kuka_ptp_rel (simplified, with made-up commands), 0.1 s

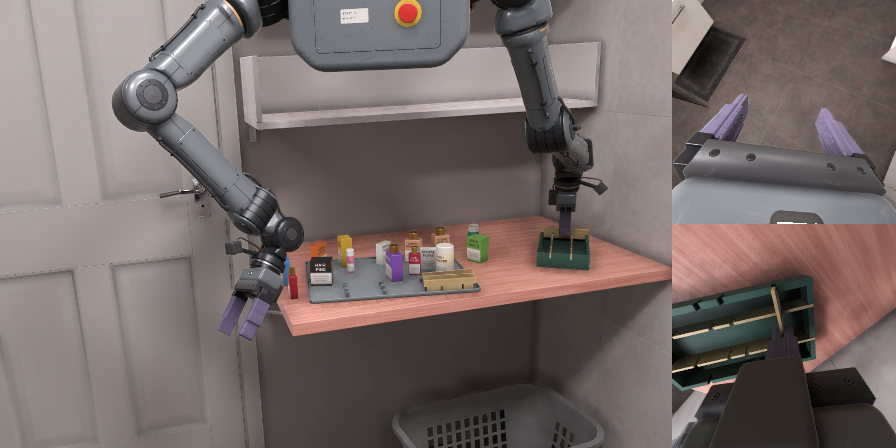R joints 17 15 18 56 -28 -67 -73, 508 -457 54, 13 -2 -99, 97 -19 13, 3. L joints -55 32 -37 103 4 -83 -4, -204 270 53, -59 33 -74, 70 67 -26, 94. Torso joints 734. Base. Camera -1236 -111 536, 95 17 -25, 16 -99 -4

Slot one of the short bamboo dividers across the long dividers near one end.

R: PTP_REL {A1 0.39, A2 0.16, A3 -0.64, A4 -0.88, A5 0.49, A6 0.11, A7 -0.02}
R: GRIP(0.0)
